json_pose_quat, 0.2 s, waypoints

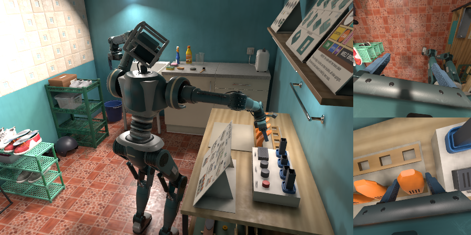R 347 -658 96, 9 -35 -93, -96 -27 0, 68. L 314 474 412, 0 0 -100, 0 -100 0, 110. Base. Camera -1076 -849 870, 78 46 -43, 49 -87 -3
{"right": {"position": [0.347, -0.658, 0.096], "rotation": [0.114, 0.782, -0.594, 0.147], "gripper": 0.068}, "left": {"position": [0.314, 0.474, 0.412], "rotation": [0.001, -1.000, 0.001, 0.000], "gripper": 0.110}, "base": [0.000, 0.000, 0.000]}

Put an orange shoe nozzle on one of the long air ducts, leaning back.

{"right": {"position": [0.347, -0.658, 0.097], "gripper": 0.028}}
